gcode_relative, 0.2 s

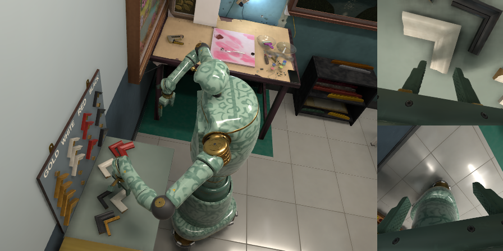R 300 -377 -8, 0 1 -100, -56 -83 -1, 110. L 474 248 48, 0 -1 -100, 73 -68 0, 48. Base. Camera 322 1000 1389, -9 -67 -74, -99 0 12

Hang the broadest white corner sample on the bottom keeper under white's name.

T2 G91 G1 X0.1 Y-0.9 Z-17.3 A0.3 B0.2 C0.2 S48.1
